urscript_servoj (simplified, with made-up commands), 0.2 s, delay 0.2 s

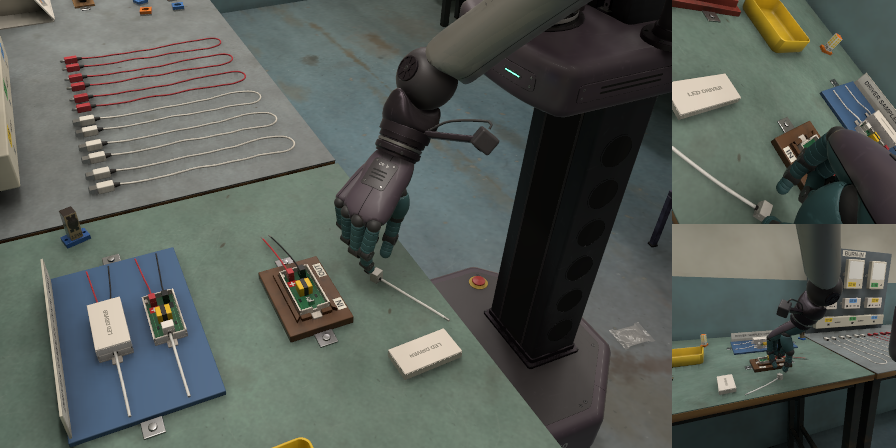R joints -75 64 -51 126 -38 -45 70, 421 212 41, 0 0 -100, 87 50 0, 11, tips 15 29 124, 15 66 125, 7 44 74, -10 41 66, -22 39 59. Torso joints 730. Base. Camera 720 787 615, -30 -72 -63, -92 39 0
servoj([-1.3018, 1.1221, -0.8956, 2.1972, -0.6672, -0.7901, 1.2138])
rq_move(225)
set_thumb([0.015, 0.029, 0.124])
set_index([0.015, 0.066, 0.125])
set_middle([0.007, 0.044, 0.074])
set_ring([-0.010, 0.041, 0.066])
set_little([-0.022, 0.039, 0.059])
set_torso([0.730])
set_base([0.000, 0.000, 0.0000])

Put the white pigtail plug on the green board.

servoj([-1.2942, 1.2045, -0.8675, 2.1717, -0.5964, -0.8238, 1.2030])
rq_move(226)
set_middle([0.006, 0.044, 0.074])
set_little([-0.021, 0.039, 0.059])
